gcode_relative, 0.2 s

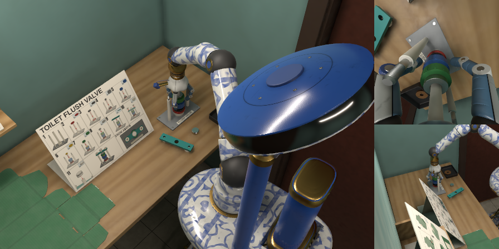R 523 -300 91, 0 0 -100, 40 -92 0, 64, tips 0 -41 146, 34 20 146, -34 20 146. Base. Camera -244 680 1472, 37 -50 -78, -80 -59 0

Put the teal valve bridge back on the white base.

G91 G1 X0.0 Y0.0 Z0.0 A0.0 B0.0 C0.0 S67.5
M100 (thumb) 0.0 -0.9 1.0
M100 (index) 0.8 0.8 1.1
M100 (middle) -0.5 0.1 1.0
